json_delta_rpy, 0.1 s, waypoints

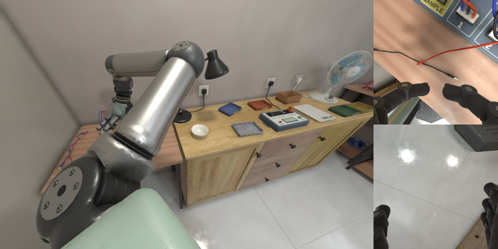R 323 -411 -5, 0 0 -100, 0 100 0, 126, tips 0 -75 145, 23 74 147, 0 74 147, -23 74 147. L 232 642 145, -27 9 -96, 96 3 -27, 15, tips 0 18 129, 23 -100 131, 0 -15 131, -23 -102 129. Base. Head 45 38. Camera 114 61 552, 55 56 -62, 71 -71 0

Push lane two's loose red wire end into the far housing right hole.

{"right": {"position": {"x": 0.0, "y": -0.8, "z": -0.6}, "rotation": {"roll": 0.0, "pitch": -0.1, "yaw": 0.0}}, "left": {"position": {"x": -36.1, "y": -7.1, "z": -17.4}, "rotation": {"roll": 3.7, "pitch": -1.6, "yaw": 44.1}, "thumb": {"thumb_x": 0.0, "thumb_y": -0.1, "thumb_z": 0.1}, "index": {"index_x": 0.0, "index_y": -2.9, "index_z": -1.9}, "middle": {"middle_x": 0.0, "middle_y": -0.5, "middle_z": 0.3}, "ring": {"ring_x": 0.0, "ring_y": 0.1, "ring_z": 0.3}}, "base": {"forward": -0.4, "left": -0.3, "turn_left": 0.0}, "head": {"pan": -0.3, "tilt": 0.0}}
